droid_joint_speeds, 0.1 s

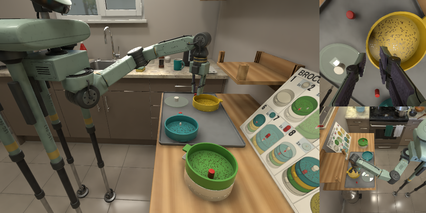R joints -66 106 77 81 -105 -105 104, 735 224 85, 0 0 -100, 85 -53 0, 26. Torso joints 618. Base. Camera 694 -577 414, -17 86 -48, 98 19 -1

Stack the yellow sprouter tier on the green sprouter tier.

[-0.03, -0.01, 0.00, -0.03, 0.02, -0.01, 0.06, 0.78, -0.001, 0.000, 0.000, 0.00]
